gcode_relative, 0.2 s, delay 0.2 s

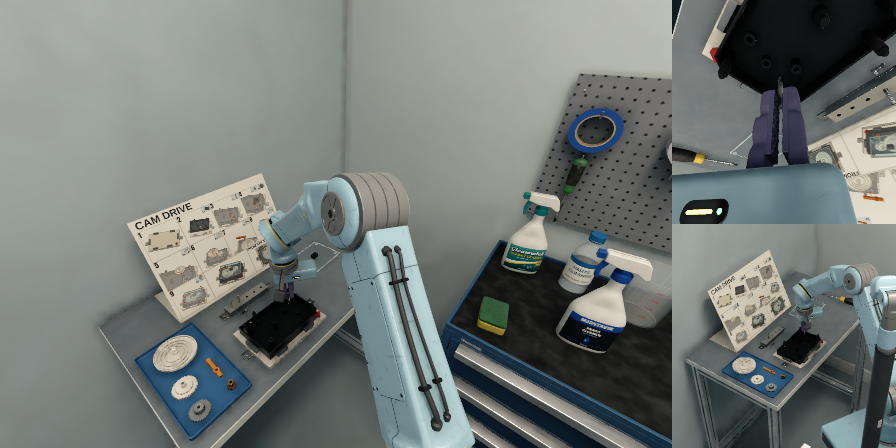R 607 56 105, 1 0 -100, 12 99 1, 5. Base. Camera 23 151 682, 79 -31 -53, -37 -93 0

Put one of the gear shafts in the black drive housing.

G91 G1 X-3.4 Y-2.8 Z-15.8 A0.0 B0.0 C0.0 S0.0
